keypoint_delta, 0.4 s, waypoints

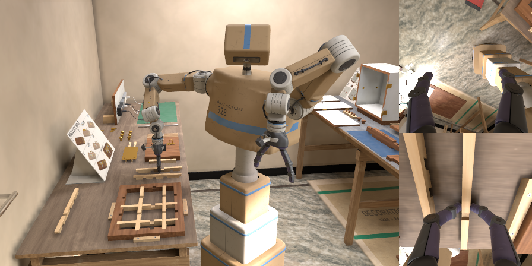R -223 830 1694, 0 100 0, -9 0 100, 13, tips 0 -15 147, 0 15 147. L 243 539 1072, 0 100 0, -65 0 76, 126, tips 0 75 146, 0 -74 147. Base. Camera 849, 0 35 94, 100 1 0

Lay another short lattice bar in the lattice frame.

R501500500497500513499500487t500533480i500455467 L500500501500500499500500499 B500501500
